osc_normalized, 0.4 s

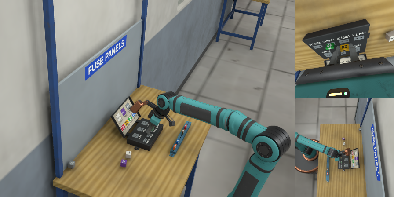R 446 -366 936, 30 -14 -94, 41 91 -1, 26. Camera 617 1121 2108, -8 -83 -55, -100 4 9

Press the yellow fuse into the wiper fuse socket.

[0.000, -0.001, -0.059, 0.000, 0.000, 0.000, 1.00]
